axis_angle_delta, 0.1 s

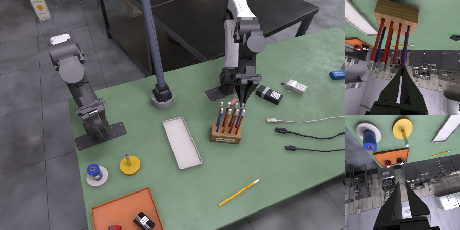R 210 -279 1030, 75 11 -65, -10 99 6, 15. L 276 190 995, 70 -38 -60, 49 87 1, 6. Camera 669 -258 1620, -57 26 -78, 42 91 -1

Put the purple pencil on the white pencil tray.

right position: 0.0 0.0 0.0; rotation: 0.01 -0.28 -0.96 0.1
left position: 0.0 0.0 1.2; rotation: -0.54 -0.80 -0.27 0.3; gripper: 0.0
